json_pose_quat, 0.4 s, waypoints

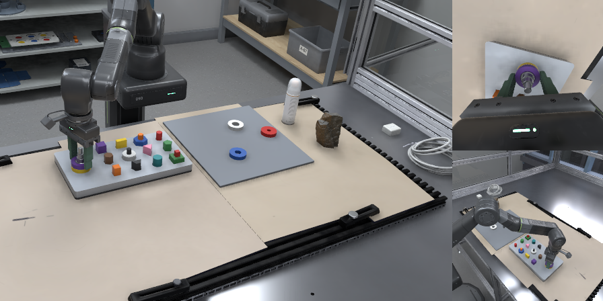R 617 -421 887, 0 0 -100, -94 -34 0, 51. Base. Camera 1816 -758 1732, -70 47 -54, 49 86 10
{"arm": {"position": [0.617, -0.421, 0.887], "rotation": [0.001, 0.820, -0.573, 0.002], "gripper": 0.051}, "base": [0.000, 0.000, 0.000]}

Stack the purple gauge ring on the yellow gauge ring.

{"arm": {"position": [0.617, -0.421, 0.886], "gripper": 0.066}}
